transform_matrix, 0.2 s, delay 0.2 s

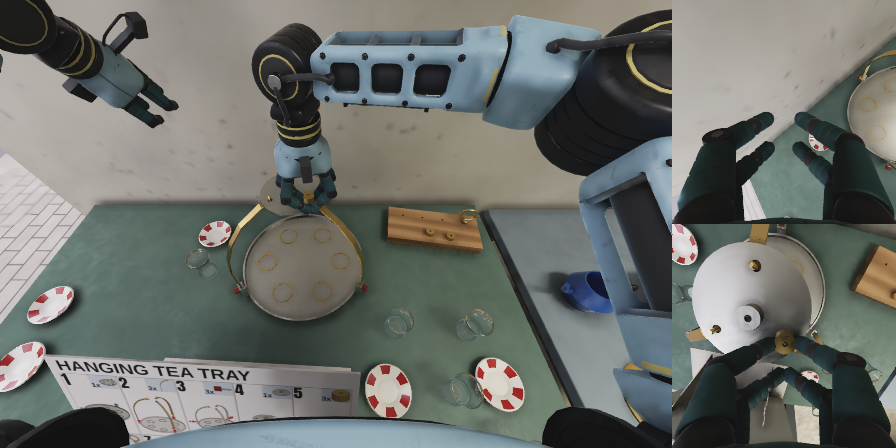R 441 51 300, 0 -1 -100, 19 -98 0, 16, tips 18 -15 130, 19 17 131, -19 5 127, -19 -5 127. L 580 327 409, 64 0 -77, -54 -71 -45, 21, tips 19 18 131, 19 -18 131, -19 -18 131, -19 18 131. Base. Head 0 52. Camera 130 2 634, 61 0 -79, 0 -100 0
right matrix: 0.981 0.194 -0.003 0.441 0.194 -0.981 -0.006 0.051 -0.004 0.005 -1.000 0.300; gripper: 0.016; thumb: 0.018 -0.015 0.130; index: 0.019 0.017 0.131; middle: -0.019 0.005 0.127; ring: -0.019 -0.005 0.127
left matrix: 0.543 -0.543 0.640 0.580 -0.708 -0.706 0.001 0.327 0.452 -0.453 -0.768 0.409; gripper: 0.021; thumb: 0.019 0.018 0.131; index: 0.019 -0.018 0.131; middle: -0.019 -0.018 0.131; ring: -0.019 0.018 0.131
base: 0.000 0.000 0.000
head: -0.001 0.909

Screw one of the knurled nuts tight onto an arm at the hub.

right matrix: 1.000 -0.004 -0.005 0.440 -0.004 -1.000 0.002 0.054 -0.005 -0.002 -1.000 0.300; gripper: 0.001; thumb: 0.018 0.010 0.117; index: 0.019 -0.020 0.107; middle: -0.019 -0.021 0.109; ring: -0.019 0.022 0.108
left matrix: 0.543 -0.544 0.640 0.579 -0.708 -0.706 0.001 0.327 0.451 -0.454 -0.768 0.409; thumb: 0.019 0.019 0.131; index: 0.019 -0.019 0.131; middle: -0.019 -0.019 0.131
